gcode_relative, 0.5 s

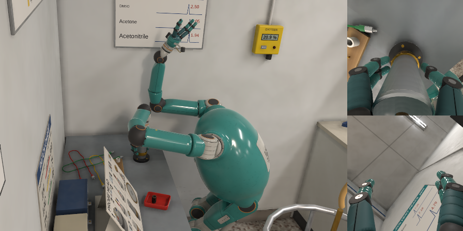R 273 -92 1556, -54 4 84, -33 -93 -17, 126, tips 0 -75 146, 12 74 147, -12 74 147. L 441 60 876, 2 2 -100, -59 -81 -3, 64, tips 0 41 146, 12 -39 147, -12 -40 147. Base. Camera 50 1701 1872, 13 -90 -42, -98 -17 8

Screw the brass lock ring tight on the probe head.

T2 G91 G1 X-0.3 Y0.3 Z0.3 A0.0 B0.0 C63.8 S64.4
